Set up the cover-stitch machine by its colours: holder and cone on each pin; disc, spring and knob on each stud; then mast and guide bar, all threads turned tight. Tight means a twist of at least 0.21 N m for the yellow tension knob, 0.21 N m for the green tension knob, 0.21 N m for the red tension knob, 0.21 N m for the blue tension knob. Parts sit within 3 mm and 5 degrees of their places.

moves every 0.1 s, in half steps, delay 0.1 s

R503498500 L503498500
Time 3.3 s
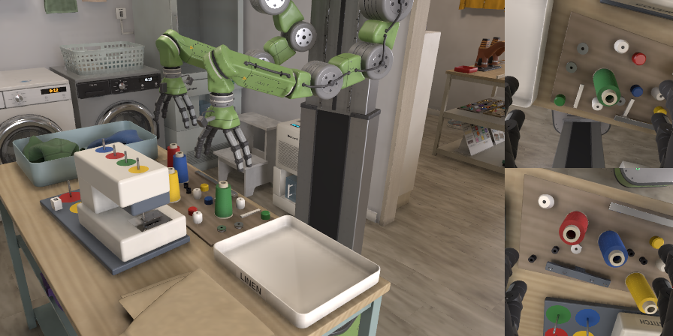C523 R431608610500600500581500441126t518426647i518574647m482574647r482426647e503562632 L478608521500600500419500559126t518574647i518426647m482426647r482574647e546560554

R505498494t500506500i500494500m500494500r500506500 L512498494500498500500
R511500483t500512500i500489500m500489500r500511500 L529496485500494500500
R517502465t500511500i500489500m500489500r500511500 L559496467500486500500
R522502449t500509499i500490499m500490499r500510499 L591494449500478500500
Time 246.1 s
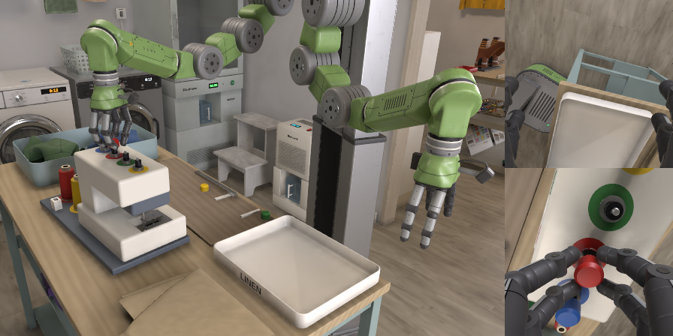C523 R408593512500600500472500404014t519485647i518515646m482515647r482485646e461550565 L584605434500600500439500421126t518574647i518426647m482426647r482574647e554565501

R502498504500382500500
R503498502500382500500
R503498502500382500500
R502496501500382500500
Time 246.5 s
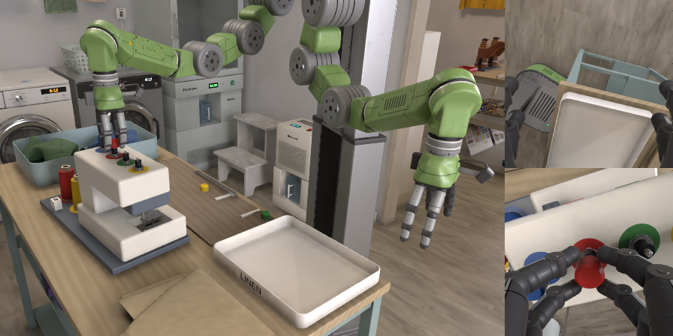C523 R408593511500600500566500425014t519485647i518515646m482515647r482485646e461548565 L584605434500600500439500421126t518574647i518426647m482426647r482574647e554565501

R502498504500384500500
R502498504500384500500
R502498504500382500500
R502498501499382502500
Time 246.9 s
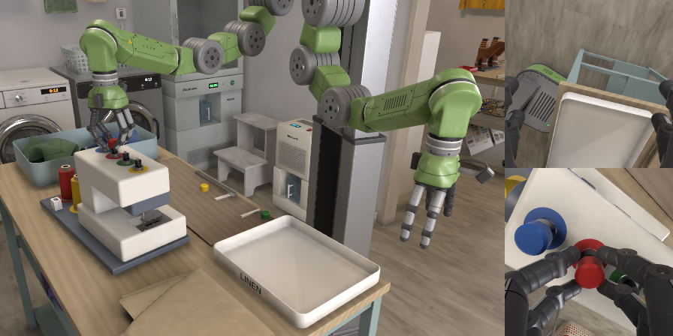C523 R408593511501600500600499504014t519485647i518515646m482515647r482485646e461545565 L584605434500600500439500421126t518574647i518426647m482426647r482574647e554565501

R502498501499382502500
R503498502500382500500
R502498504500384500500
R502498504500384500500
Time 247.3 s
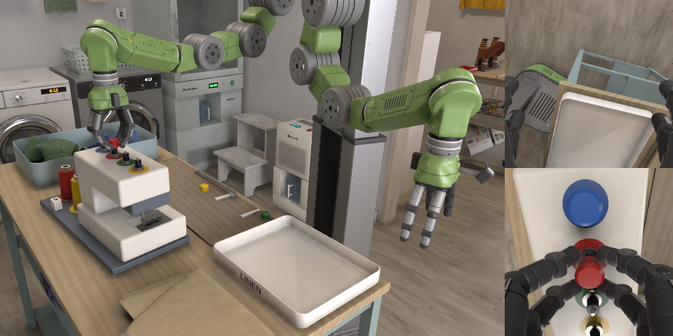C523 R409593511500600500568500573014t519485647i518515646m482515647r482485646e462544566 L584605434500600500439500421126t518574647i518426647m482426647r482574647e554565501

R502498504499382502500
R502498504499382502500
R502498504500382500500
R500498503500382500500
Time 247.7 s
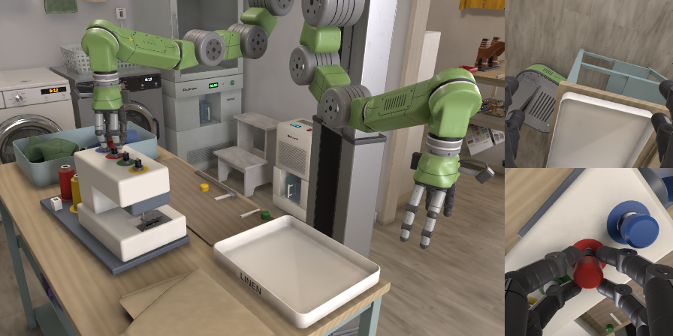C523 R409593512500600500475500597014t519485647i518515646m482515647r482485646e462540566 L584605434500600500439500421126t518574647i518426647m482426647r482574647e554565501

R500498503500382500500
R503498502500384500500
R502498504500392500500
R502498504500410500500
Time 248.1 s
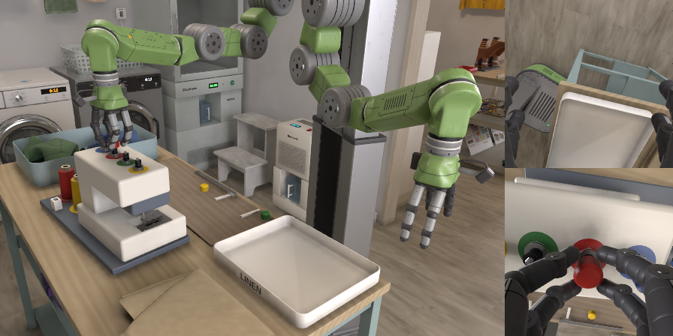C523 R409593512500600500410500544014t519485647i518515646m482515647r482485646e463536567 L584605434500600500439500421126t518574647i518426647m482426647r482574647e554565501

R500498503500448500500
R500498503498482499500
hold
R503498502500500500500
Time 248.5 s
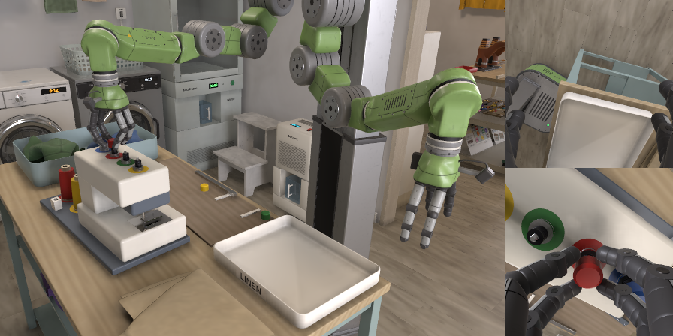C523 R408593512500600500402500522014t519485647i518515646m482515647r482485646e463534567 L584605434500600500439500421126t518574647i518426647m482426647r482574647e554565501

hold
Rt500503500i500498500m500497500r500502500
Rt500505500i500495500m500495500r500504500
Rt500505500m500495500r500504500
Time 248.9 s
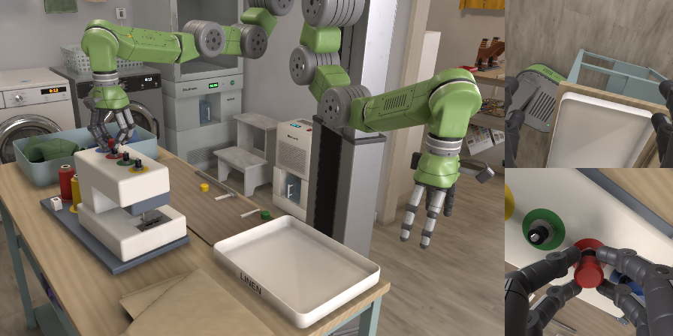C523 R409593511500600500402500522012t519487647i518514646m482514647r482486646e463534567 L584605434500600500439500421126t518574647i518426647m482426647r482574647e554565501

Rt500505500i500495500m500495500r500504500
Rt500505500i500495500m500495500r500504500
Rt499500500i500495500m500499500r500504500
Rt500499499i500500499r500505500
Rt500505498i500495498m500494498r500504499
Rt500510497i500489495m500487495r500509496
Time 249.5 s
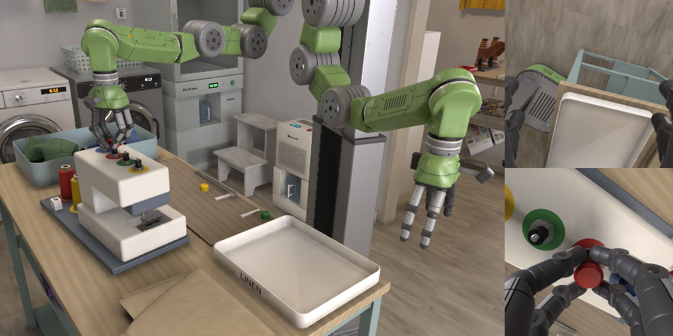C523 R409593511500600500402500522003t519490647i518509647m482510647r482491647e463534567 L584605434500600500439500421126t518574647i518426647m482426647r482574647e554565501

Rt500510496i500487494m500486494r500511494
R500498503499506502500i500488495
R500498503499538502500t499507497
R502498504500576500500
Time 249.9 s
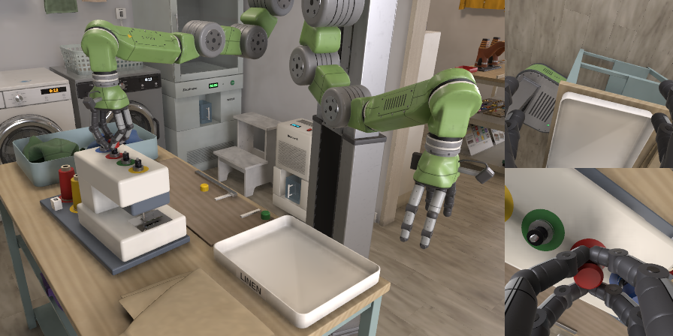C523 R408594511500600500403500523000t519495646i518507646m482505646r482493646e463535567 L584605434500600500439500421126t518574647i518426647m482426647r482574647e554565501

R502498504500600500500
R502500501500612500500i500489495m500489495r500510496
R502500501500616500500t500509496i500487494m500488494r500512495
R502498504500618500500t500510495i500486493m500486493r500513494
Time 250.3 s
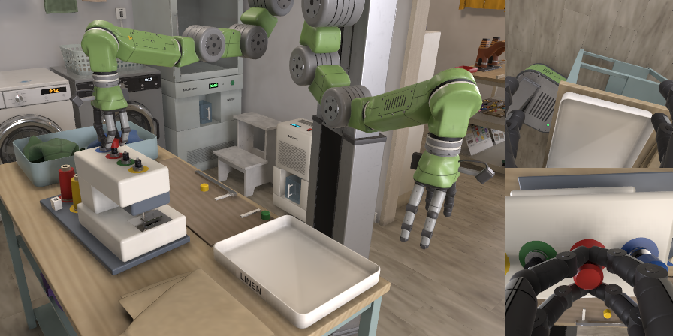C523 R408594511500600500441500580000t519495646i518506646m482505646r482493645e462538566 L584605434500600500439500421126t518574647i518426647m482426647r482574647e554565501

R502498501500618500500i500485493m500485493r500514493
R502500501500618500500t499511495
R500498503499618502500
R500498503500618500500
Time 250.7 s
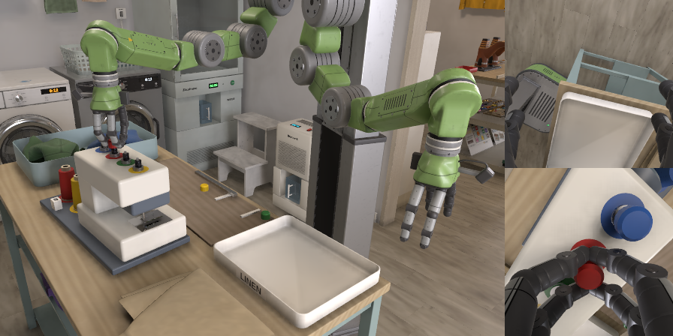C523 R409594511500600500535500594000t519495646i518506646m482505646r482494645e462543566 L584605434500600500439500421126t518574647i518426647m482426647r482574647e554565501

R500500503500618500500m500485492
R500498503500618500500
R500498503500618500500i500484492
R500500503500616500500
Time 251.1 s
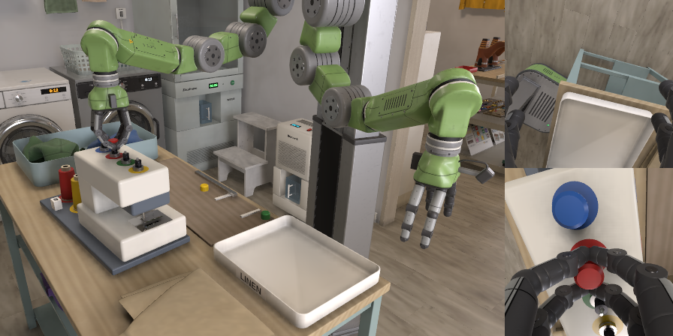C523 R409594511500600500595500531000t519495646i518506646m482505646r482494645e462546566 L584605434500600500439500421126t518574647i518426647m482426647r482574647e554565501

R500498503500618500500
R502498504500618500500
R500498503500618500500
R500498503500616500500
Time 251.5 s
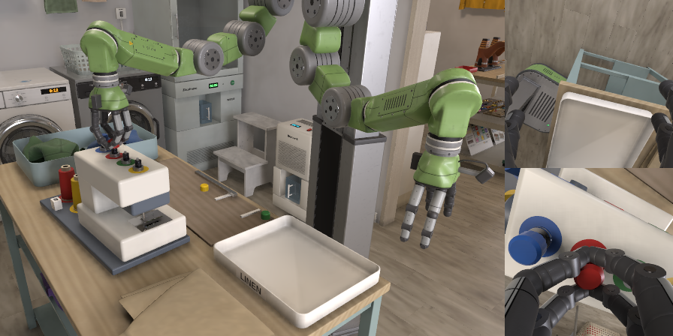C523 R409594511500600500589500455000t519497645i518504645m482502644r482497644e461548565 L584605434500600500439500421126t518574647i518426647m482426647r482574647e554565501

R500496503500616500500
R500496503500618500500
R502498504500618500500
R502498504499618502500
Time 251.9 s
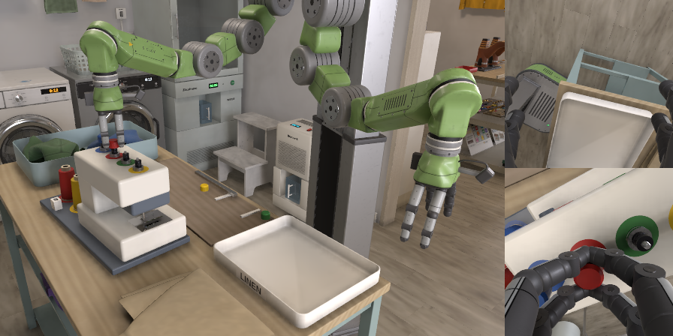C523 R409594511500600500511500401000t519497645i518503645m482502644r482497644e461549565 L584605434500600500439500421126t518574647i518426647m482426647r482574647e554565501

R502498504500618500500
R502496504500618500500
R502498504500618500500
R502498504500616500500
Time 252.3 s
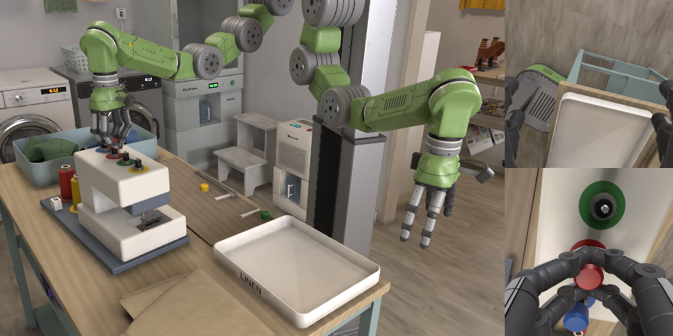C523 R408594511500600500429500429000t519497645i518503645m482502644r482497644e461551565 L584605434500600500439500421126t518574647i518426647m482426647r482574647e554565501

R502498504500608500500
R502498504500592500500
R502496504499554502500
hold
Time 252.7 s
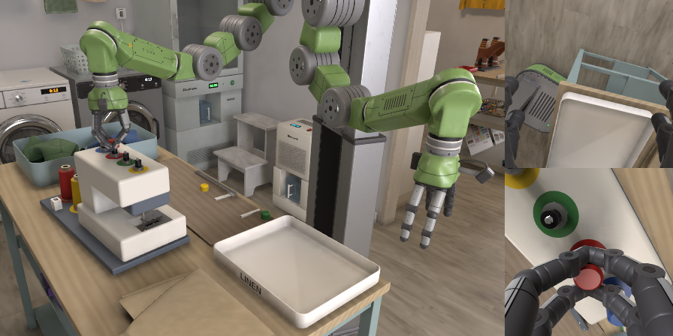C523 R408594511500600500400500495000t519497645i518503645m482502644r482497644e461551565 L584605434500600500439500421126t518574647i518426647m482426647r482574647e554565501

R502498504500502500500t499505497i500492496m500492497r500506497
hold
Rt499505498
Ri500493497m500492497
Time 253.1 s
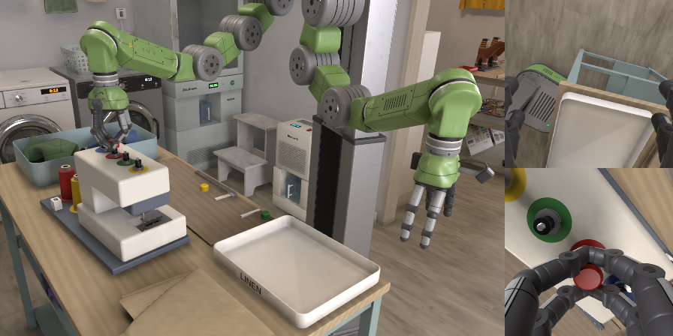C523 R408594511500600500400500498000t519497645i518503645m482502645r482496644e461551565 L584605434500600500439500421126t518574647i518426647m482426647r482574647e554565501

R503496502t499501499i500497498m500497498r500503499
Rt499494501i500505501m500506501r500495501
R502494504t499489501i500511502m500512502r500490502
R502494504500494500500t499488501i500512502m500513502r500489502
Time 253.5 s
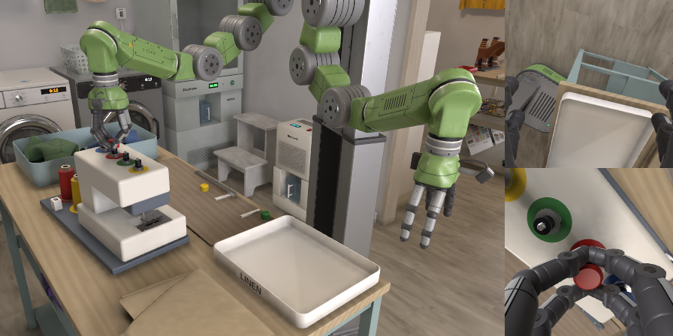C523 R408594511500600500400500498000t519494646i518505645m482504645r482494645e461551565 L584605434500600500439500421126t518574647i518426647m482426647r482574647e554565501

R502496504500462500500t499491500i500510501m500511501r500491501
R503500502500424500500t500497500i500504500m500504500r500497500
R500500503500400500500i500501500
R500500503500388500500t500501500i500499500m500499500
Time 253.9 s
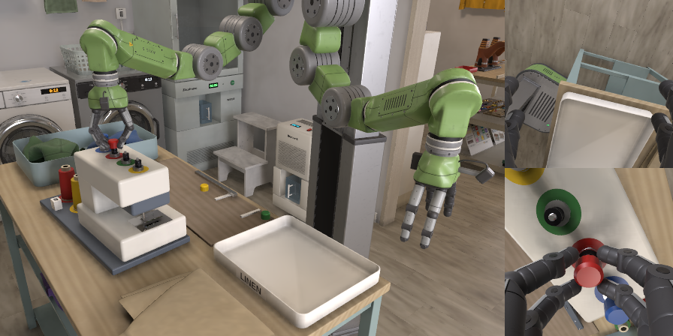C523 R409594511500600501408500460017t518484646i518516647m482516647r482484646e461550565 L584605434500600500439500421126t518574647i518426647m482426647r482574647e554565501

R502498504498384499500t500501500
R503498502498382499500
R502498504500382500500
R502498504500384500500
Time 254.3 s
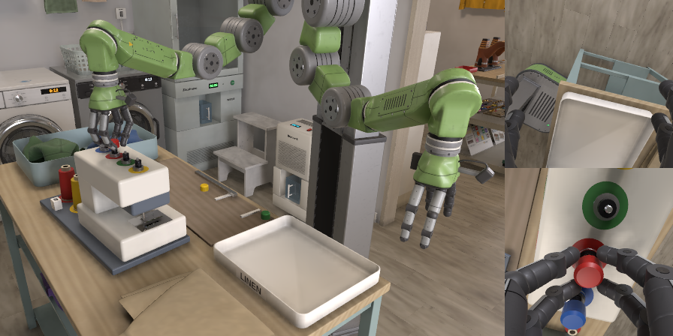C523 R408594511500600500472500404015t518485646i518515647m482515646r482484646e461549565 L584605434500600500439500421126t518574647i518426647m482426647r482574647e554565501

R502498501500382500500
R502500501500382500500
R502498504500382500500
R502498504500382500500
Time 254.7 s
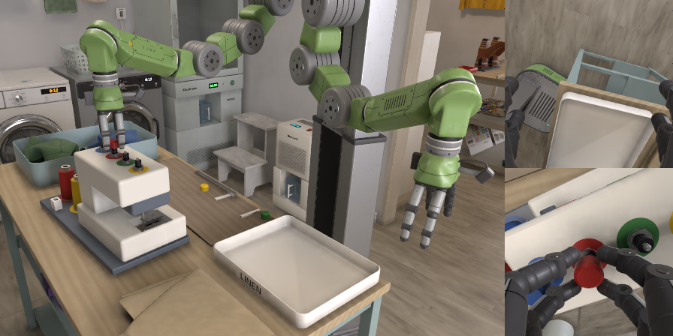C523 R408594511500600500557500418015t518485646i518515647m482515646r482484646e461548565 L584605434500600500439500421126t518574647i518426647m482426647r482574647e554565501

R502498504500384500500
R503498502499384502500
R502498501499382502500
R503498502500382500500
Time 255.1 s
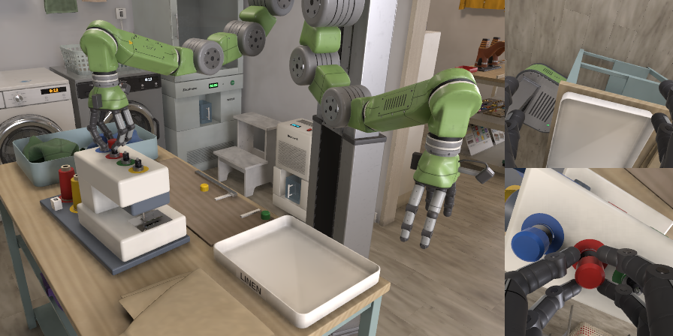C523 R409594511500600500600500492014t518485646i518515647m482515646r482484646e462546566 L584605434500600500439500421126t518574647i518426647m482426647r482574647e554565501

R502496504500382500500
R502498504500382500500
R500500503500382500500
R500498503500382500500
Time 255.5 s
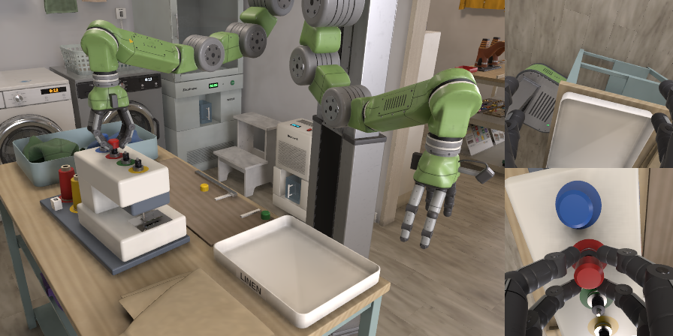C523 R409594511500600500568500573014t518485646i518515647m482515646r482484646e462543566 L584605434500600500439500421126t518574647i518426647m482426647r482574647e554565501

R503498502500382500500
R502498504500384500500
R502498504500384500500
R502498504500382500500
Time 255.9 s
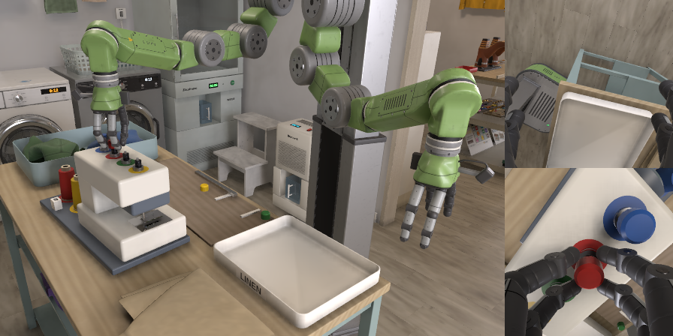C523 R408594511500600501486499599014t518485646i518515647m482515646r482484646e462539566 L584605434500600500439500421126t518574647i518426647m482426647r482574647e554565501

R502498504498382499500
R502498501498384499500
R500498503499394502500
R500498503499410502500
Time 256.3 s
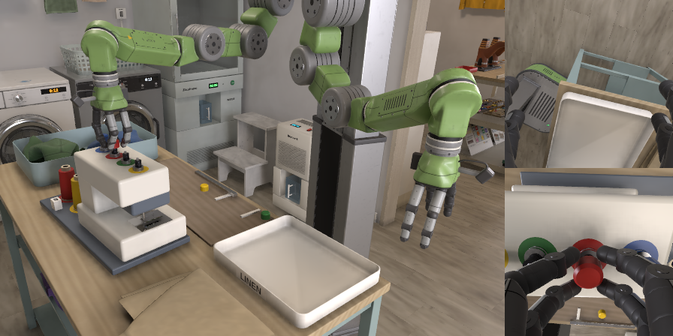C523 R409594511500600500421500561014t518485646i518515647m482515646r482484646e462536566 L584605434500600500439500421126t518574647i518426647m482426647r482574647e554565501

R502498504500444500500
hold
hold
hold
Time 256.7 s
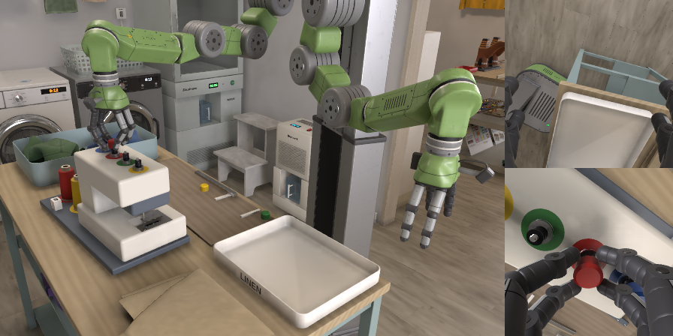C523 R408594512500600500402500522014t518485646i518515647m482515646r482484646e463535567 L584605434500600500439500421126t518574647i518426647m482426647r482574647e554565501

hold
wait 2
R502496504
hold
hold
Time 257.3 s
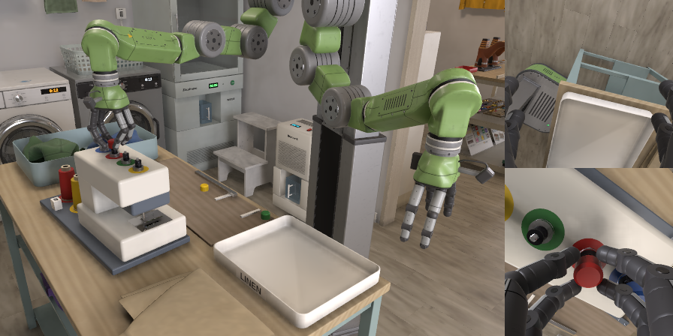C523 R408593512500600500402500522014t518485646i518515647m482515646r482484646e463535567 L584605434500600500439500421126t518574647i518426647m482426647r482574647e554565501

hold
Rt500504500i500495500m500495500r500504500
hold
Rt500504500i500495500m500495500r500504500
Rt500504500i500495500m500495500r500505500
Rt500504500i500499500m500495500
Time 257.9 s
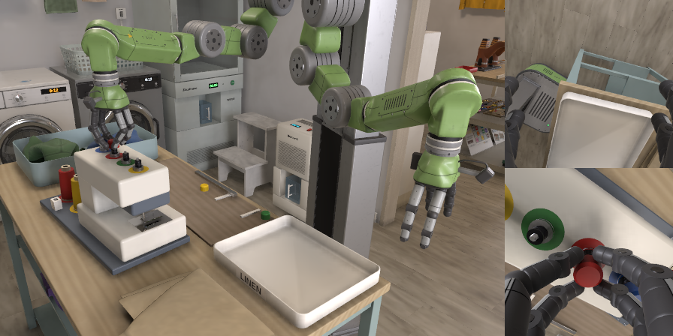C523 R408593512500600500402500522007t518488646i518511647m482511647r482488646e463534567 L584605434500600500439500421126t518574647i518426647m482426647r482574647e554565501

Rt500499500m500495500r500505500
Rm500496500r500505500
Rt500503499i500496498m500497498r500502499
Rt500508497i500490496m500492496r500506496
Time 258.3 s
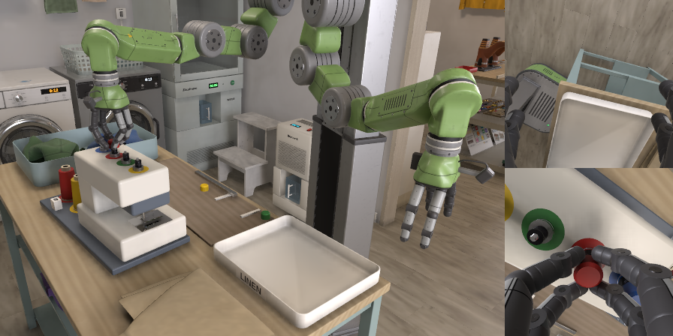C523 R408593512500600500402500522006t518489647i518511647m482507647r482492647e463534567 L584605434500600500439500421126t518574647i518426647m482426647r482574647e554565501

Rt500510496i500486494m500488494r500511494
R503498502500520500500t500508497
R502498504500558500500i500491497
R502500504500590500500
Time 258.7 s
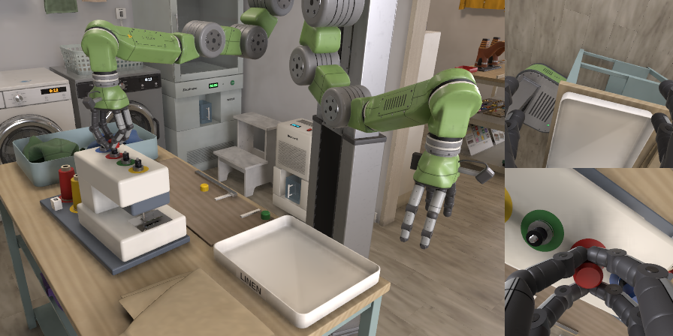C523 R409594512500600500406500534000t519493646i518506645m482506646r482494646e463536567 L584605434500600500439500421126t518574647i518426647m482426647r482574647e554565501

R502500504499606502500t500507497i500491496m500488494r500510495
R503500502499616502500t500509496i500490495m500487493r500512494
R503500502500618500500i500487494m500485493r500514494
R503500502500618500500t500510495i500487493m500485492r500514493
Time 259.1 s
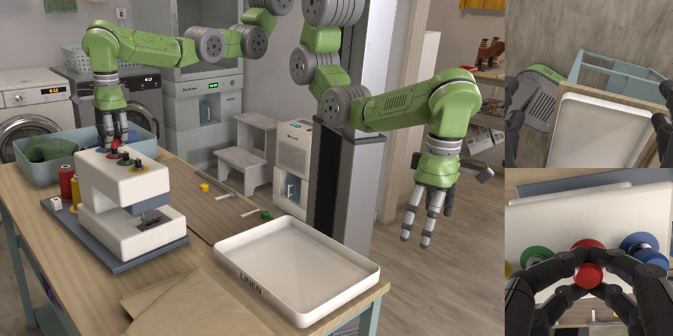C523 R409594512500600500460500592000t519493646i518505645m482505646r482494645e463540566 L584605434500600500439500421126t518574647i518426647m482426647r482574647e554565501

R502498501500618500500i500486493m500484492
R502498501500616500500r500514493
R500498503500618500500
R500498503500618500500
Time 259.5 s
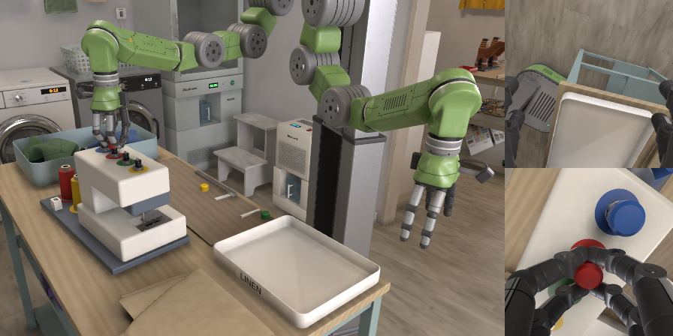C523 R409594512500600500546500589000t519493645i518505645m482505646r482494645e462543566 L584605434500600500439500421126t518574647i518426647m482426647r482574647e554565501

R500498503500616500500
R500498503499618502500
R500498503499618502500
R500498503500616500500
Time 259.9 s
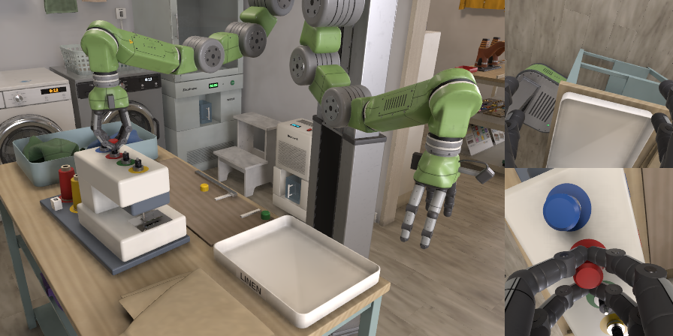C523 R409594511500600500598500520000t519493645i518505645m482505646r482494645e462547566 L584605434500600500439500421126t518574647i518426647m482426647r482574647e554565501

R499500504500618500500
R499498504500618500500
R501498506500618500500
R501498506500618500500
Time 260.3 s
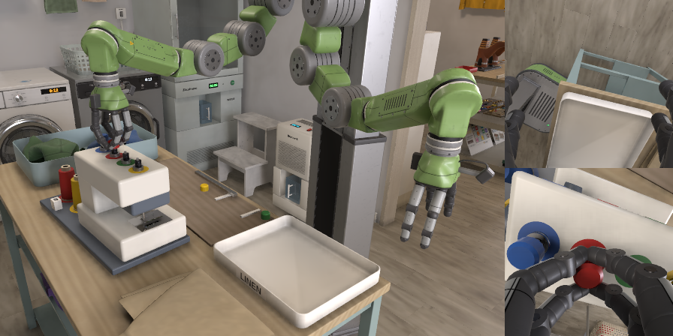C523 R409594511500600500577500437000t519493645i518505645m482505646r482494645e461548565 L584605434500600500439500421126t518574647i518426647m482426647r482574647e554565501

R501498506500616500500
R501500506500618500500
R502498504500618500500
R502498504500618500500
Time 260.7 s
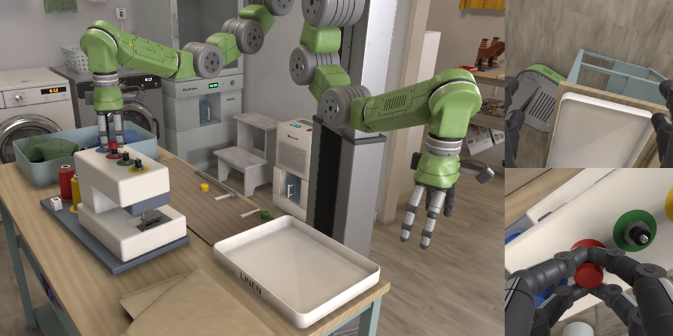C523 R409594511500600500500500400000t519494645i518505645m482505646r482494645e461549565 L584605434500600500439500421126t518574647i518426647m482426647r482574647e554565501

R502500504500618500500
R504500505499618502500
R504498505499618502500
R504498505498612499500
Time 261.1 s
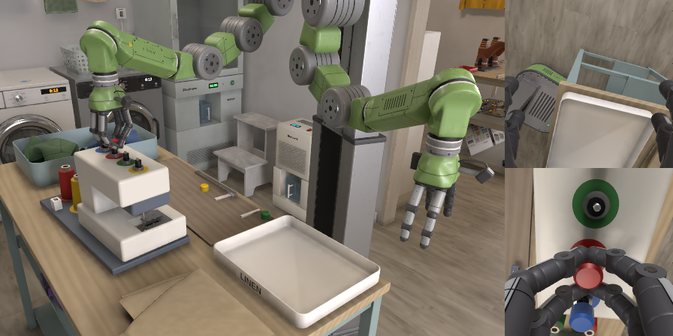C523 R408594511500600500422500437000t519494645i518505645m482505646r482494645e461551565 L584605434500600500439500421126t518574647i518426647m482426647r482574647e554565501

R502500504498602499500
R502500504500574500500
R504498505500534500500
hold
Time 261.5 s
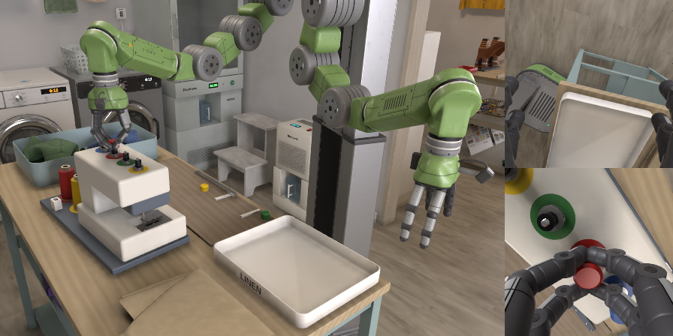C523 R408594512500600500400500497000t519494645i518505645m482505646r482494645e461551565 L584605434500600500439500421126t518574647i518426647m482426647r482574647e554565501

hold
hold
Rt499504499i500495498m500494497r500506498
R502496504t499498501i500503501m500503501r500498501
Rt499492501i500508501m500508501r500492501
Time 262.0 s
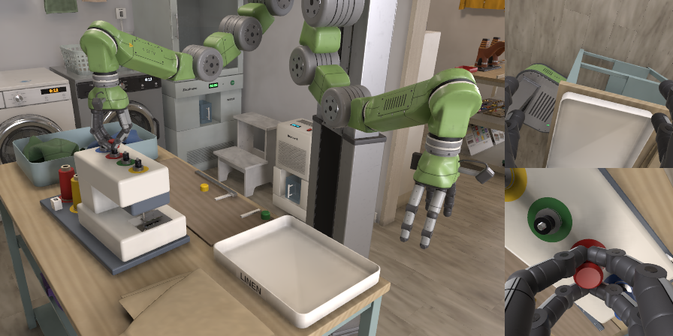C523 R408594512500600500400500498000t519493646i518506646m482506646r482493646e461551565 L584605434500600500439500421126t518574647i518426647m482426647r482574647e554565501

R502496504500494500500t500487501i500515501m500513501r500487501
R502494504500468500500t500483500i500521500m500517500r500482500
R502494504500438500500t500490500i500518500m500512500r500488500
R502496504500410500500i500507500r500494500
